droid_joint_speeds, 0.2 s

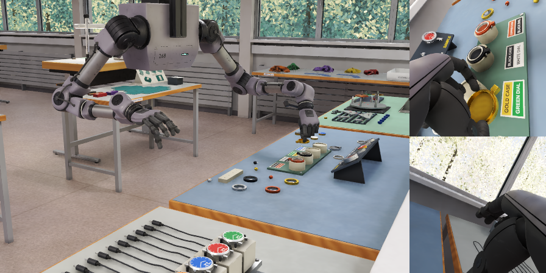R joints -42 22 135 -25 -22 55, 364 -300 190, 61 13 -78, 79 -16 59, 96, tips 15 -12 123, 26 105 124, 5 106 125, -16 106 122, -40 102 103. L joints -2 44 100 67 -66 -40, 447 420 62, 0 1 -100, -72 69 1, 28, tips 15 -18 109, 24 -76 110, 5 -45 63, -12 -42 56, -28 -39 51. Torso joints 546. Base. Camera 1444 -1272 563, -66 71 -24, 73 68 1

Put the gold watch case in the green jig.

[0.01, -0.02, 0.00, 0.03, 0.00, -0.05, 0.00, 0.000, 0.000, 0.000, 0.000, 0.000, 0.000, 0.000, 0.000, 0.000, 0.000, 0.000, 0.000, 0.000, 0.000, 0.000, 0.95, -0.46, -0.86, 0.20, -1.22, -1.61, 0.87, 0.007, -0.004, 0.000, 0.000, 0.000, 0.000, 0.000, 0.000, 0.000, -0.001, -0.005, 0.000, -0.002, -0.009, -0.008, 0.000, 0.000, 0.000, 0.00]
